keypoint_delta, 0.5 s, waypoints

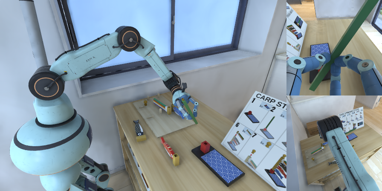R 192 429 574, 23 33 -92, -89 46 -6, 5, tips 0 -16 146, 5 6 144, -5 6 144. Base. Camera 606, -3 47 88, 100 7 0

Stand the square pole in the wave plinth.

R520545461562432518534416487t500524485i476483478m524483477 B500500500
